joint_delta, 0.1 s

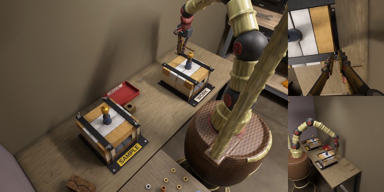R joints 27 17 27 84 0 51 64, 570 -273 182, 0 0 -100, 100 -2 0, 13. Torso joints 276. Base. Camera -110 685 981, 50 -45 -74, -67 -74 0

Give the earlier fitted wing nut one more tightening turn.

R500499500501500498497523 B500500500
